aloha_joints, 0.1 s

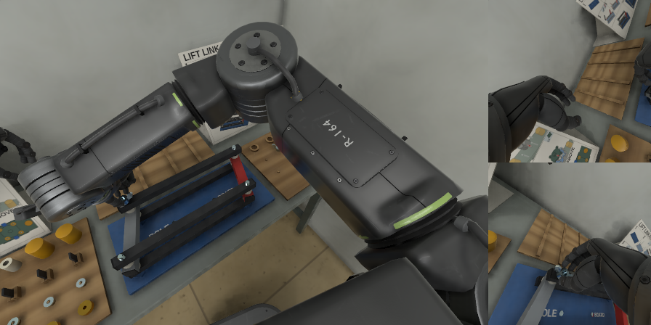R joints 105 -9 -108 94 67 -81 113, 452 147 129, 0 0 -100, 100 -9 0, 17, tips 12 23 105, 21 51 105, 4 54 105, -9 36 47, -18 36 43. L joints 128 70 -123 112 88 -54 24, 516 291 222, 0 -1 -100, -95 33 0, 27, tips 12 -19 104, 20 -59 106, 5 -60 106, -8 -34 55, -18 -33 50. Torso joints 655. Base. Head -20 50. Camera 126 -24 541, 60 -22 -77, -34 -94 0
[2.235, 1.229, -2.141, 1.961, 1.544, -0.944, 0.420, 0.34, 0.012, -0.019, 0.104, 0.020, -0.059, 0.106, 0.005, -0.060, 0.106, -0.008, -0.034, 0.055, -0.018, -0.033, 0.050, 1.830, -0.156, -1.883, 1.641, 1.176, -1.416, 1.970, 0.21, 0.012, 0.023, 0.105, 0.021, 0.051, 0.105, 0.004, 0.054, 0.105, -0.009, 0.036, 0.047, -0.018, 0.036, 0.043, 0.655, 0.000, 0.000, 0.000, -0.352, 0.869]

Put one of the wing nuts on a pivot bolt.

[2.236, 1.227, -2.141, 1.962, 1.544, -0.946, 0.422, 0.34, 0.013, -0.019, 0.104, 0.020, -0.059, 0.106, 0.005, -0.059, 0.106, -0.008, -0.034, 0.055, -0.018, -0.033, 0.049, 1.929, -0.059, -1.870, 1.726, 1.254, -1.414, 1.956, 0.34, 0.013, 0.016, 0.105, 0.021, 0.061, 0.105, 0.004, 0.061, 0.105, -0.009, 0.036, 0.048, -0.018, 0.035, 0.045, 0.654, 0.000, 0.000, 0.000, -0.351, 0.869]
